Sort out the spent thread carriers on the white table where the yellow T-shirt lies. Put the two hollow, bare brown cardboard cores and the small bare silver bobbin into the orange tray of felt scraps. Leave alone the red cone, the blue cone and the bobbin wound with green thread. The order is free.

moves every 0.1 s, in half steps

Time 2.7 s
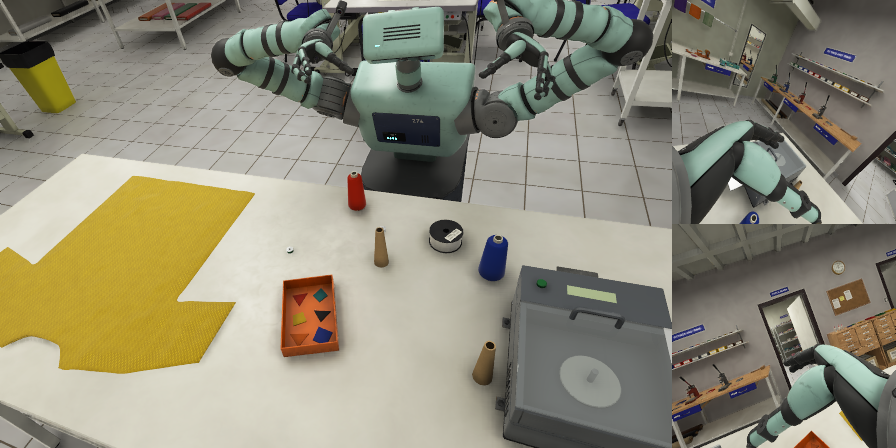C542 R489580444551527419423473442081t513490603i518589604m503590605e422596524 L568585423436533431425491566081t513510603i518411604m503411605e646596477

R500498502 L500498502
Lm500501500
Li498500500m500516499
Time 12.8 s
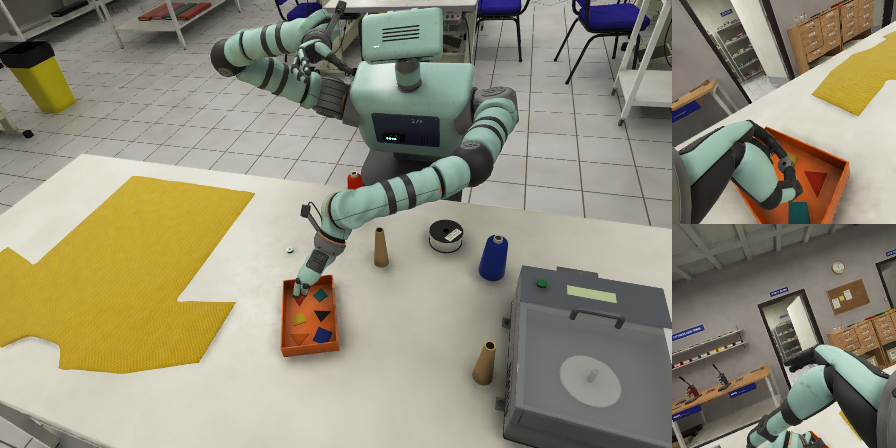C542 R489580444551527419423473442081t513490603i518589604m503590605e422595524 L463674389467593515539499592006t515475590i515450592m505462553e557632432

L501516494t500496498
Lt500498499i501503498
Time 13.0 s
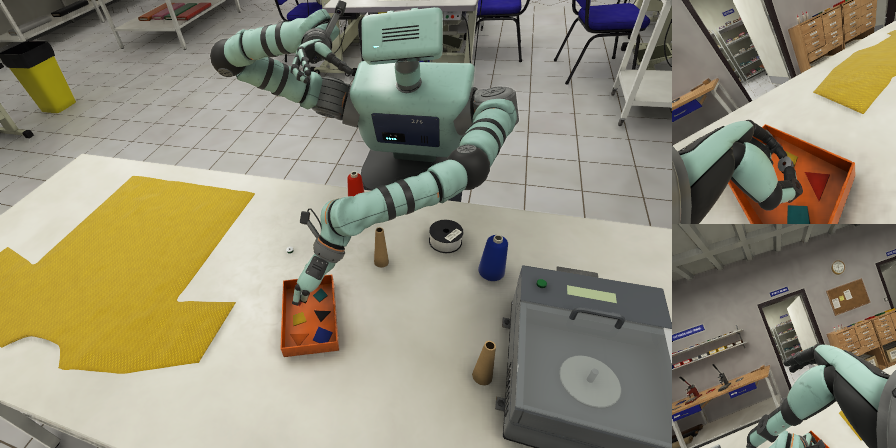C542 R489580444551527419423473442081t513490603i518589604m503590605e422595524 L463676388466593514538500592006t515475590i515450592m505462553e557634432

Lm500500501
Li500503499m500500502
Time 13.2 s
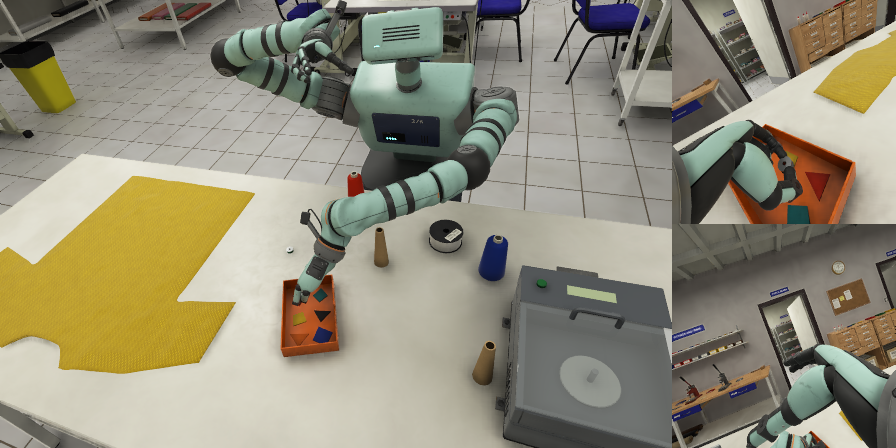C542 R489580444551527419423473442081t513490603i518589604m503590605e422595525 L463676388466593514538500592006t515475590i515450591m505462553e557634432

Lt500499499
Lm500500502
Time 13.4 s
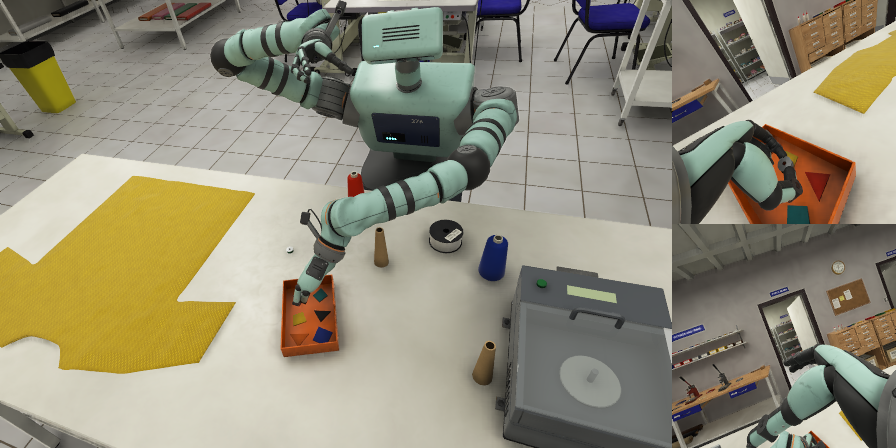C542 R489580444551527419423473442081t513490603i518589604m503590605e422596525 L463676388466593514538500592006t515475590i515449592m505462555e557634432

L506498501
hold
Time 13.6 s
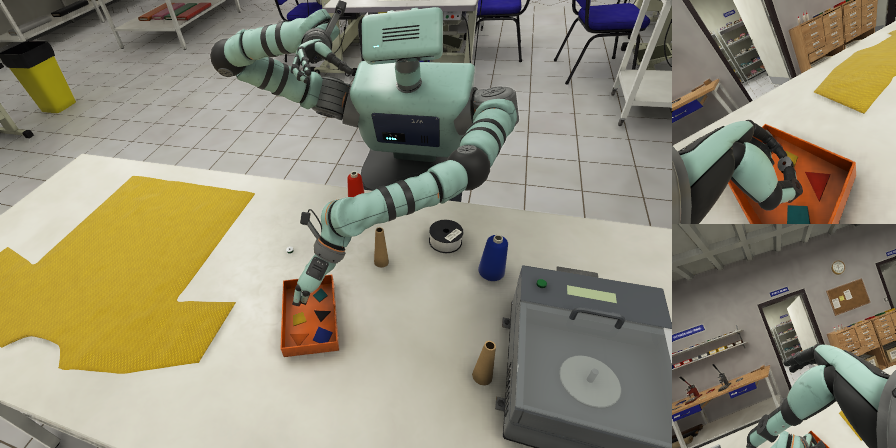C542 R489580444551527419423473442081t513490603i518589604m503590605e422596525 L463676388466593514538500592006t515475590i515449592m505463555e557634432

hold
L504496502
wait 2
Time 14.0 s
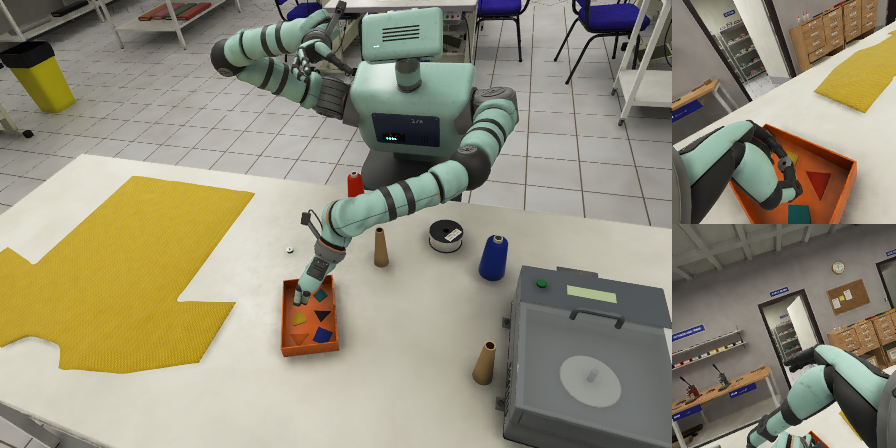C542 R489580444551527419423473442081t513490603i518589604m503590605e422596525 L463676388466593514538500592006t515475590i515449592m505463556e557634432

L506510503
L506524503
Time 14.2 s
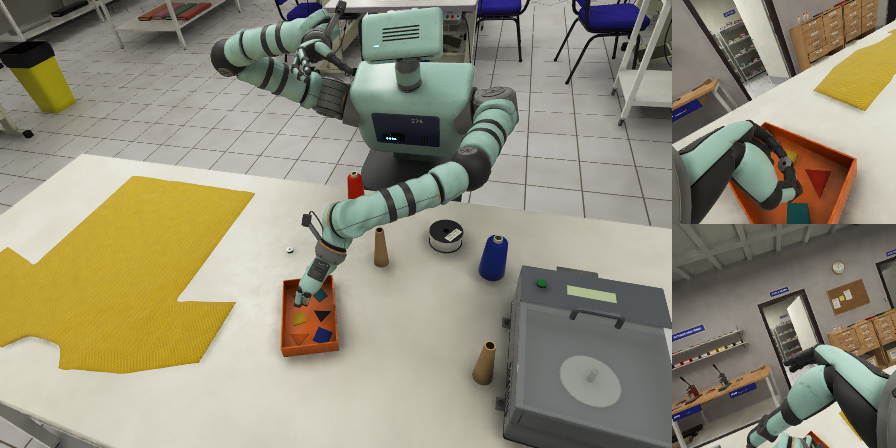C542 R489580444551527419423473442081t513490603i518589604m503590605e422595525 L464679388466593514538500592006t515475590i515449592m505463556e557634432

L506534503
L506538505
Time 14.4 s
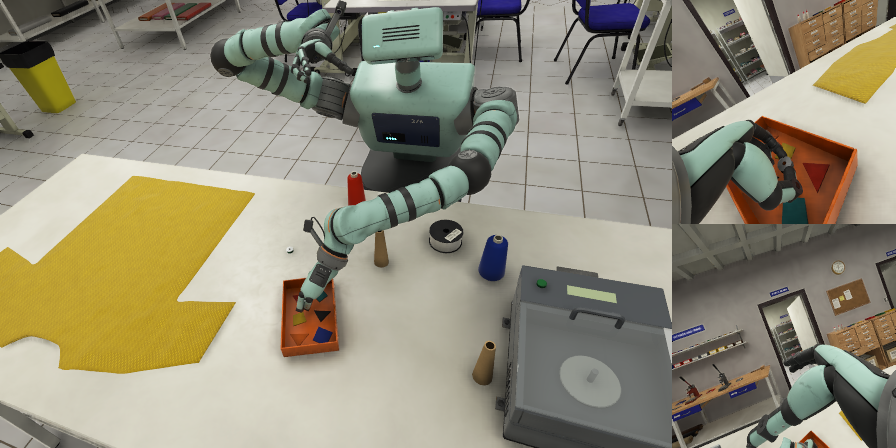C542 R489580444551527419423473442081t513490603i518589604m503590605e422596525 L464683388466593514538500592006t515475590i515449592m505463556e558636431

L504530504
L504516502
